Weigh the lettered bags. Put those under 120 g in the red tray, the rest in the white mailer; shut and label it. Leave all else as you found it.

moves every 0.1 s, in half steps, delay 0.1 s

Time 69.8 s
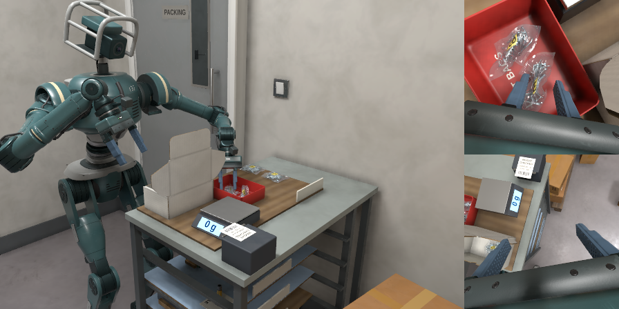C519 R433598516548586486473500404110e347597515 L501661603505590456401501490042e487612701

hold
hold
hold
hold
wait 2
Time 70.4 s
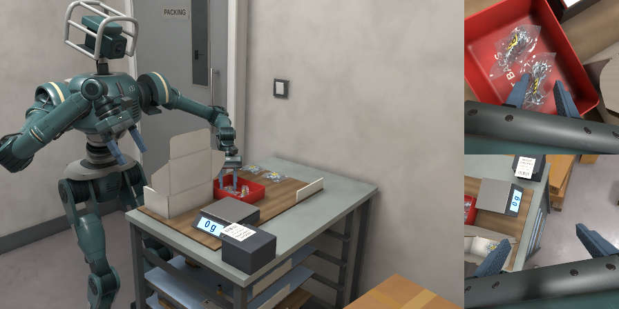C519 R433598516548586486473500404110e347597515 L501661603505590456401501490042e487612701

hold
hold
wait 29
L518476511500498500500
L538452522500494500500
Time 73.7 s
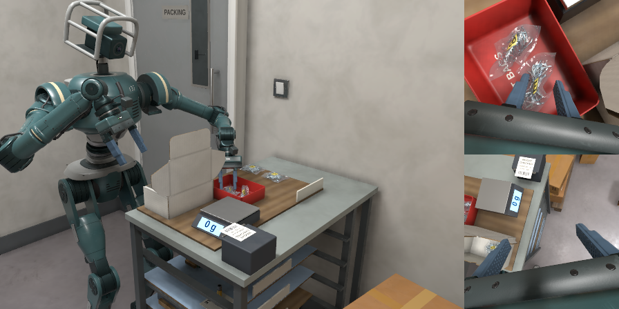C519 R433598516548586486473500404110e347597516 L501661603505590456401501490042e487612701

L561438534497482499500
L574440540495470499540
L588454544495464499540
L591472544496462500540
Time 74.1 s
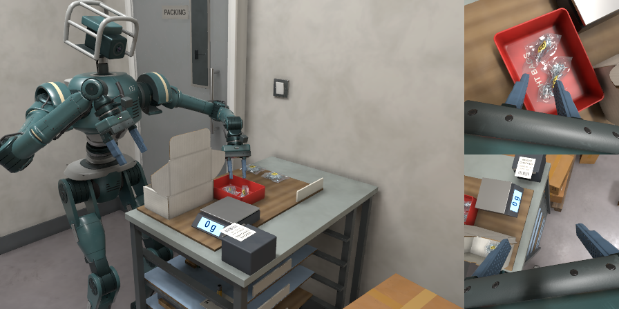C519 R433598516548586486473500404110e347597516 L513650609511589455403501478044e488605707

L592492546497462502540
L588506548498462501540
L583520556501462502537
L577528564503462501500
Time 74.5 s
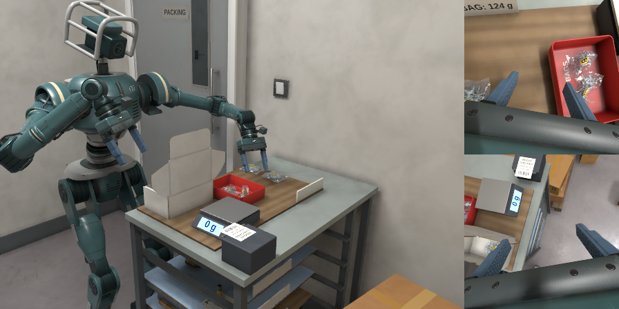C519 R433598516548586486473500404110e347597515 L532647619522588457413499452081e487601710

L568536574504462502500
L557540578504464502500
L544536572505470501500
L529528557505480501500
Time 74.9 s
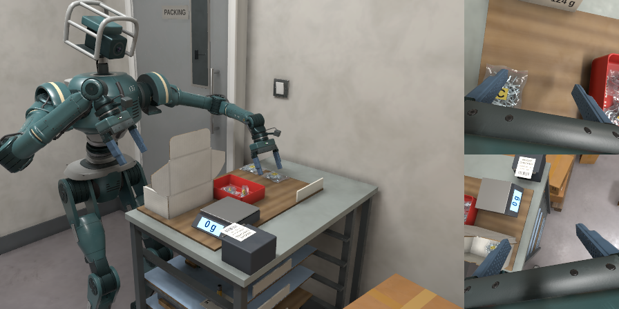C519 R433598516548586486473500404110e347597515 L546654635531589467429499429109e485600714

L513516534503490501500
L504506511
hold
L499500498
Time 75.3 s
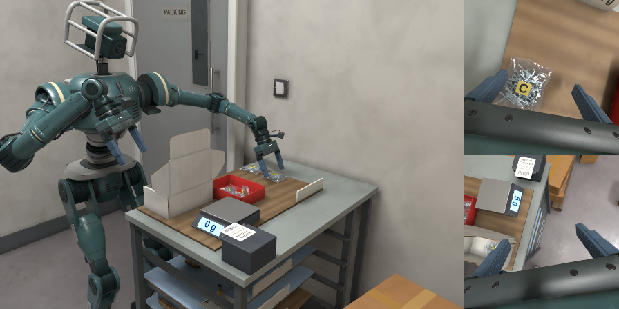C519 R433598516548586486473500404110e347597515 L550657643534590472436500423109e484598716

hold
hold
L506518518
L511534535
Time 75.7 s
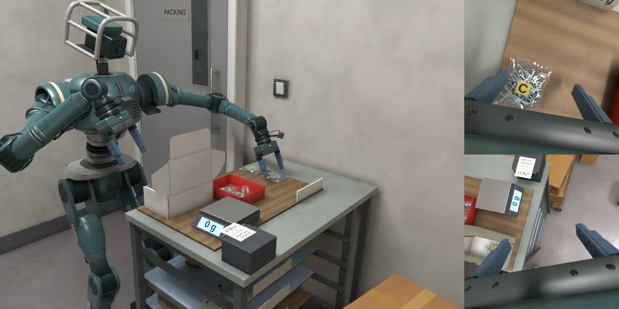C519 R433598516548586486473500404110e347597516 L550658643534590472436500423109e485599716

L512538540
L509530532
L506518518
hold
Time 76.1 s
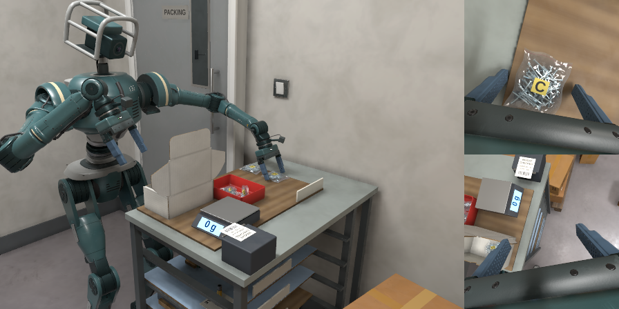C519 R433598516548586486473500404110e347597516 L553665650534590472436500423109e483598718

L500500500
L500500500500498500460
L500500500500498500460
L499500498500500500460
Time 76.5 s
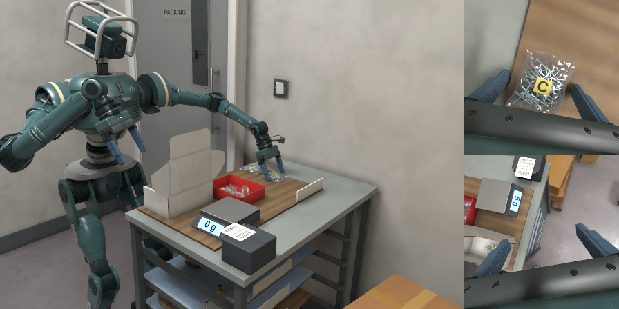C519 R433598516548586486473500404110e347597516 L553665650534590472437500423100e483598718

L499500498500502500460
L500500500500500500460
L500500500500500500490
L500500500500500500490
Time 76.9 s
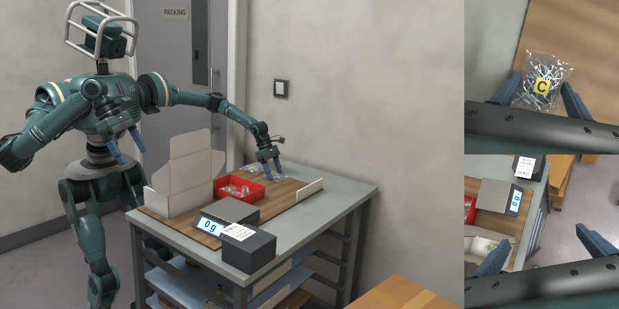C519 R433598516548586486473500404110e347597516 L553665650534590472437500423065e483598718

L500500500500500500490
L500500500500500500490
L500500500500500500490
L500500500500500500490
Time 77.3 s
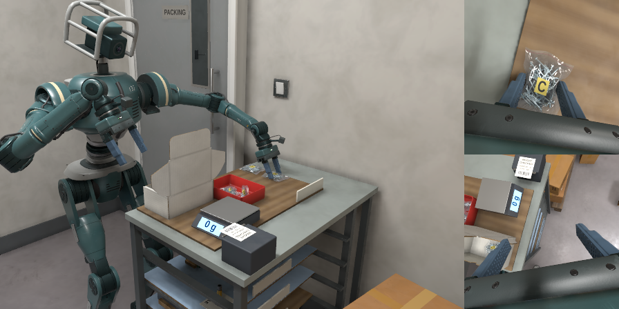C519 R433598516548586486473500404110e347597516 L553665650534590472436500423049e483598718

L500500500500500500490
L500500500500500500490
L500500500500500500490
L500500500500500500490
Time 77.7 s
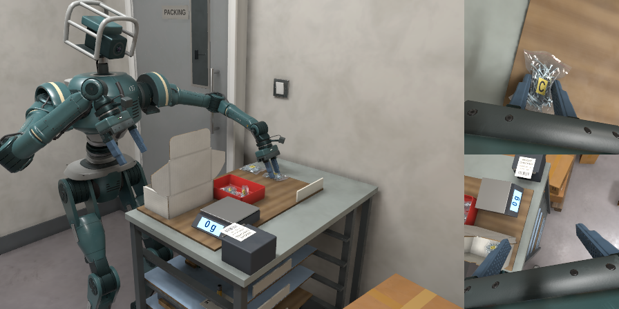C519 R433598516548586486473500404110e347597516 L553665650534590472436500423031e483598718

L501500502500500500490
L501500502500500500490
L500502500500500500490
L500502500500500500492
